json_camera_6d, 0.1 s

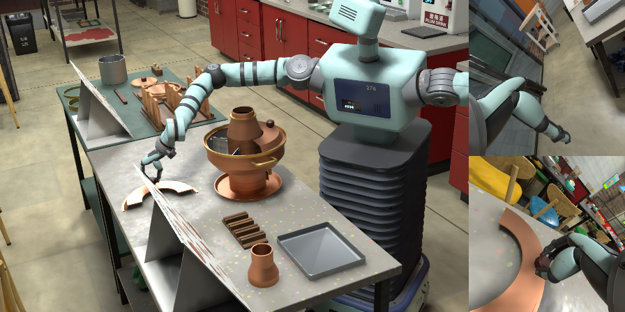R -277 81 1935, 7 90 43, -99 1 14, 17, tips 11 24 104, 19 55 105, 3 53 105. L 706 165 1452, 7 90 43, 60 -39 70, 81, tips 12 10 103, 18 -89 104, 4 -89 105. Base. Camera 1687, -7 -90 -44
{"right": {"position": [-0.277, 0.081, 1.935], "rotation": [-0.124, 0.435, -0.892, -0.990, 0.012, 0.143], "gripper": 0.017, "thumb": [0.011, 0.024, 0.104], "index": [0.019, 0.055, 0.105], "middle": [0.003, 0.053, 0.105]}, "left": {"position": [0.706, 0.165, 1.452], "rotation": [-0.797, -0.207, 0.567, 0.599, -0.387, 0.701], "gripper": 0.081, "thumb": [0.012, 0.010, 0.103], "index": [0.018, -0.089, 0.104], "middle": [0.004, -0.089, 0.105]}, "base": [0.000, 0.000, 0.000]}

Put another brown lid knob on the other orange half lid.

{"right": {"position": [-0.277, 0.083, 1.935], "rotation": [-0.310, 0.430, -0.848, -0.948, -0.072, 0.310], "gripper": 0.003, "thumb": [0.017, 0.044, 0.097], "index": [0.017, 0.040, 0.100], "middle": [0.003, 0.049, 0.103]}, "left": {"position": [0.705, 0.166, 1.451], "rotation": [-0.797, -0.207, 0.567, 0.599, -0.387, 0.701], "gripper": 0.081, "thumb": [0.013, 0.011, 0.103], "index": [0.017, -0.089, 0.104], "middle": [0.004, -0.089, 0.105]}, "base": [0.000, 0.000, 0.000]}
